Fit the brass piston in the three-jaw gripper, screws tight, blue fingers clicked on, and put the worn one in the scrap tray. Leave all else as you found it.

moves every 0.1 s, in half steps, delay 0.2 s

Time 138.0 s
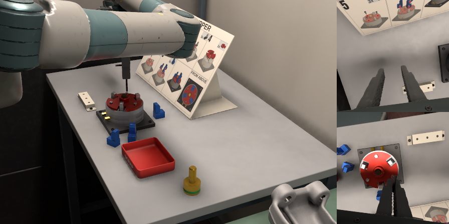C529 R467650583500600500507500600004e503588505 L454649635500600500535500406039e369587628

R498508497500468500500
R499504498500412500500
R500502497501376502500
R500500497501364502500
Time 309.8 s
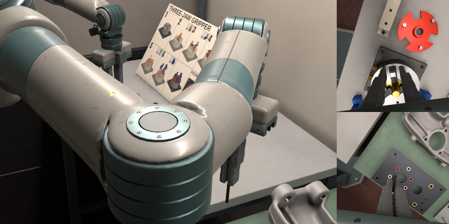C529 R527626418500600500580500440004e495563340 L458667578500600500558500581030e389584626

L496482501
L497466502
L497444507500500500503
L495436516500500500507
L492456540
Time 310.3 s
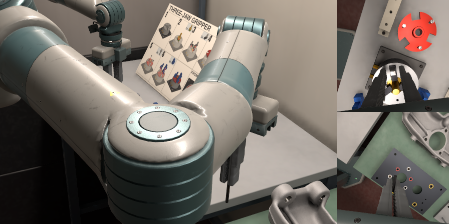C529 R527626418500600500580500440004e495563340 L458662578500600500558499581033e388582626

L487490564500500500504e464480511
L484526586
L481550600
L481562600
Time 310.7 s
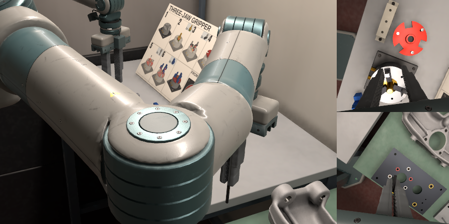C529 R527626418500600500580500440004e495563340 L456658588500600500558499581041e382577628

L483562592
L485552568
L490538544
L494522522
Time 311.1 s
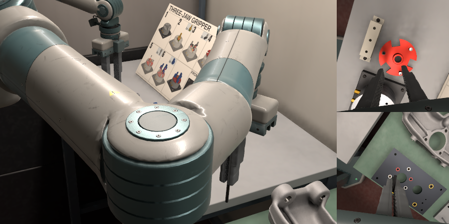C529 R527626419500600500580500440004e495563340 L454669604500600500558500581041e374581629

hold
hold
L500498500
hold
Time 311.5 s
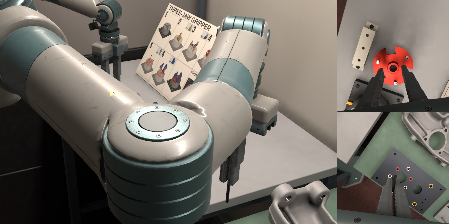C529 R527626418500600500580500440004e495563340 L453672607500600500558499581041e373582629

L500500500
L498508501
L497522500
L497536500
L497542500
L497536500
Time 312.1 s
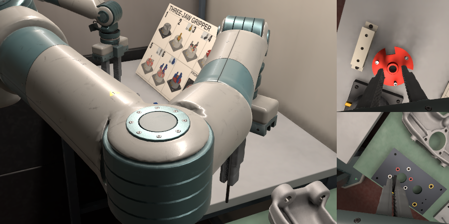C529 R527626418500600500580500440004e495563340 L453673607500600500558499581041e374583629

L498526501500500500500
hold
hold
hold
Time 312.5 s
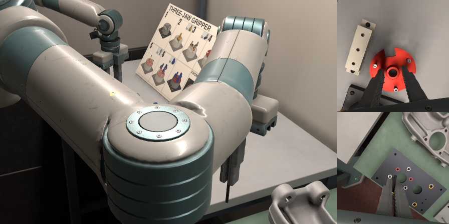C529 R527626419500600500580500440004e495563340 L453680607500600500558500581041e375587628

L497500500500500500460
hold
hold
hold
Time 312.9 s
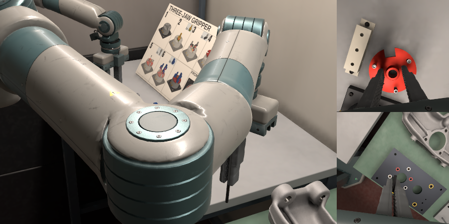C529 R527626418500600500580500440004e495563340 L453681607500600500558500581030e375587628

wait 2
L497484500e502486503
L497466500
L500434500
L499410496
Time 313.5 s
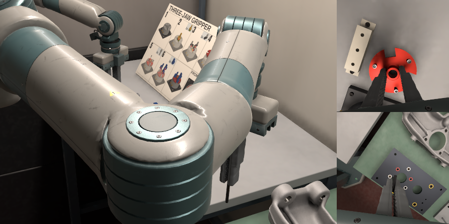C529 R527626419500600500580500440004e495563340 L453679607500600500558500581030e375585628

L504400482
L510404463
L521422438
L530438416498502501500e558478495
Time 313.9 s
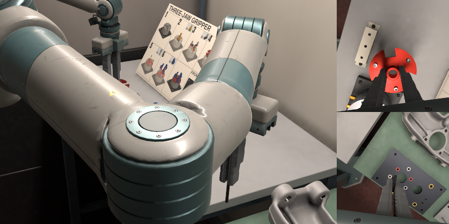C529 R527626419500600500580500440004e495563340 L454663605500600500558499581030e374578630

L536450400e576482489
L537454394
L535460395
L533470402
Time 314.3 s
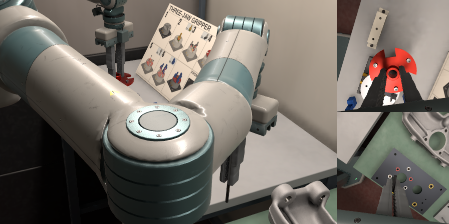C529 R527627419500600500580500440004e495563340 L460653588500600500559500581030e386575628

L525496422
L517520445
L506534471
L502532489
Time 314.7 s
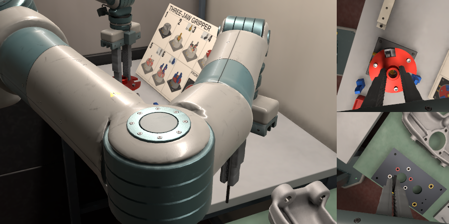C529 R527627418500600500580500440004e495563340 L466652574500600500559500581030e398576624

L497520500
L497508500
hold
hold
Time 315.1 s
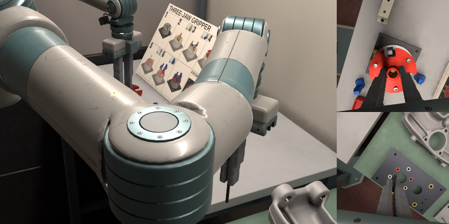C529 R527626419500600500580500440004e495563340 L466656572500600500559500581030e399579624

hold
hold
L497500502
L497504502
L496512501
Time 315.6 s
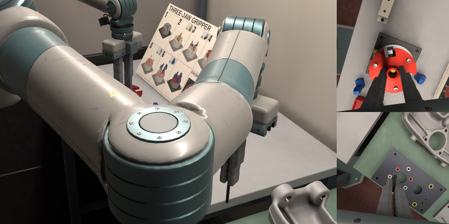C529 R527626418500600500580500440004e495563340 L466656572500600500559500581030e399579623

L496522501
L497532500
L497536500
L497530500
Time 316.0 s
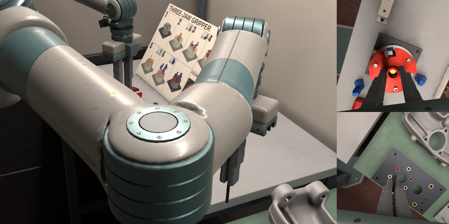C529 R527626418500600500580500440004e495563340 L466659572500600500559500581030e399581623

L497520502
hold
hold
L497500500
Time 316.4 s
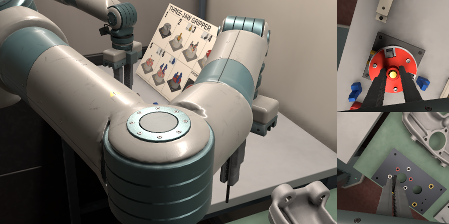C529 R527626418500600500580500440004e495563340 L466665572500600500559501581030e399584623

hold
hold
L497500500500500500512
hold
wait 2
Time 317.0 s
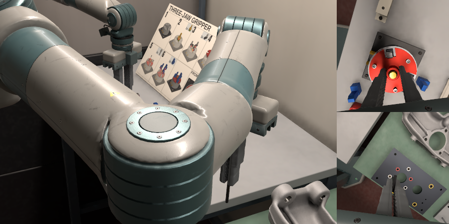C529 R527626418500600500580500440004e495563340 L466665572500600500559500581035e399584623

R494498509500498500500 L497490500
R488500524500496500500 L497476502
R479504550500490500500 L495460514
R470510581500486500500 L492450533
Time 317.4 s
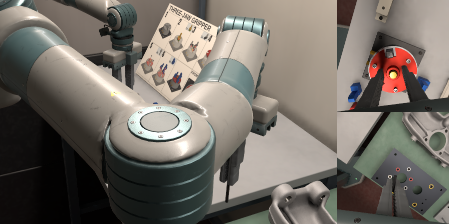C529 R526627420500600500581500441004e496562341 L466663572500600500559500581042e399583623

R462512604500482500500 L486452562e461462521
R455514619500480500500e599464596 L481462590e442464525
R453514623500478500500e600462610 L477474611e433466524
R452514624503478500500e597462623 L474480618
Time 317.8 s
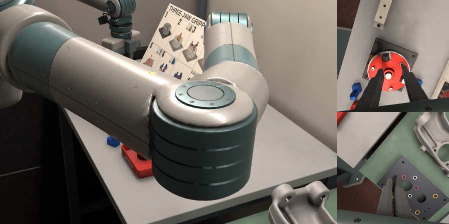C529 R521629436500600499586500449004e510558353 L465656581500600500559500581042e392577626

R453516623503480500500 L472482622
R453516623503480500500 L474484620
R453516623503478500500 L473484623
R452516624501478502500e568486658 L473486623
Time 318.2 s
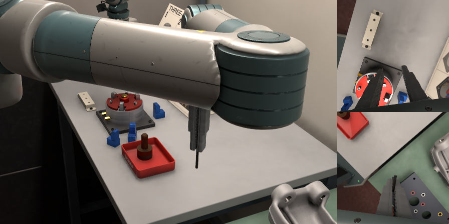C529 R513632458500600499592499461004e527552376 L460653603500600500559500581042e380573630

R453516626501478502500e556488665 L475486622502500499497
R455514625503478500500e543492661 L476486616
R453516623503478500500e531500658 L479488600
R455514622503480500500 L484488573
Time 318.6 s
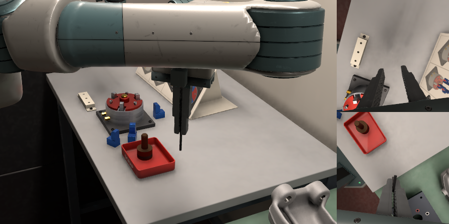C529 R506635478500600499596500472004e536550398 L457651622500600499559500581039e373571631

R454516620502480499500 L490494544
R457516621502478499500 L495494521
R455516622502478499500e493512644
R455516622503478500500e484512638
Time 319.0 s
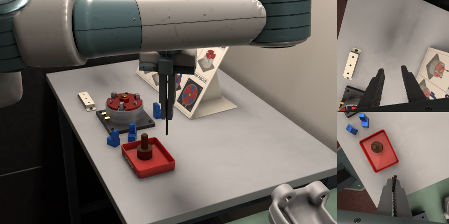C529 R497638503500600499599500487004e540551433 L454649635500600500559500581039e369570631

R454516620503480500500e476512634
R457516621503480500500
R457516621503478500500
R457516621503478500500
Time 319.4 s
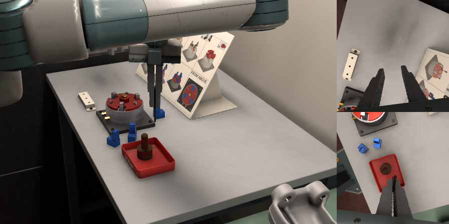C529 R490641522500600499600500498004e538552452 L454649636500600500559500581039e369570631

R457516621502478499500
R455516619502480499500
R459516617503480500500
R461518610504480499500
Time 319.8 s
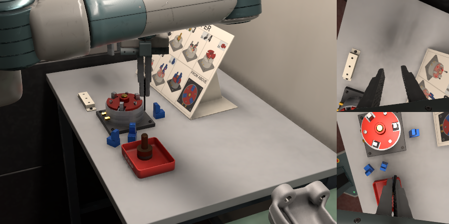C529 R482645544500600499599500512004e530556474 L454649636500600500559500581039e369570631

R469518590504484499500
R479516562502488499500
R490510534
R497506512
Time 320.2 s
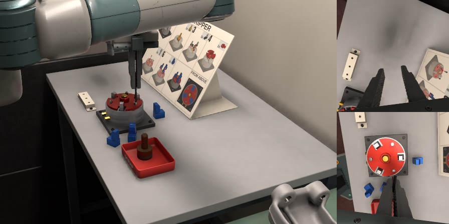C529 R475649564500600499597500523004e518561494 L454649636500600500559500581039e369570631

hold
hold
hold
hold
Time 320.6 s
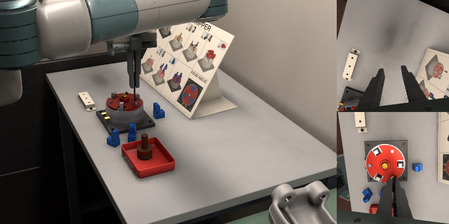C529 R475650566500600499597500524004e517562495 L454649635500600500559500581039e369570631

hold
hold
R501498494 L501496494
R503498493
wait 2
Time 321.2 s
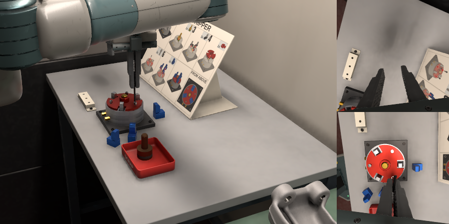C529 R475650566500600499597500524004e517562495 L454649635500600500559500581039e369570631

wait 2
R498498497
R498504497
R499508496502508499500e496502505
R499508496502546499500e500500500
R500502497500588500500 Le507500500
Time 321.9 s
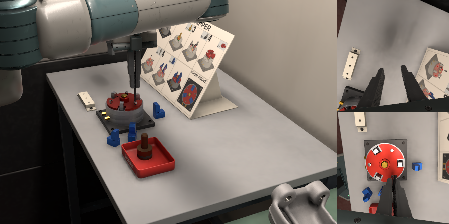C529 R475650566500600499597500524004e517562495 L454649635500600500559500581039e369570631

R500500497500620500500
R500500497500630500500
R500500497500634500500
R500500497500634500500
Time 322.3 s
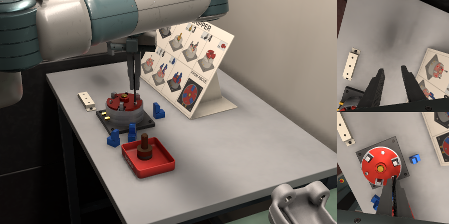C529 R475651566500600500596500471004e517561495 L454649635500600500559500581039e369569631

R500500497500634500500
R499500496502634499500
R499500496502634499500
R499500496500634500500
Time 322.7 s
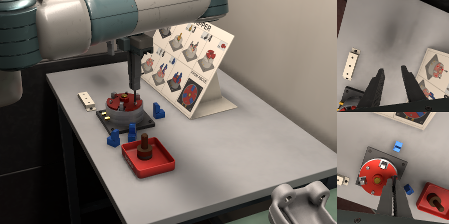C529 R475651566500600499543500410004e517562495 L454649635500600500559500581039e369569631

R499500496500634500500
R499500496500636500500
R499500496500636500500
R499500496500634500500
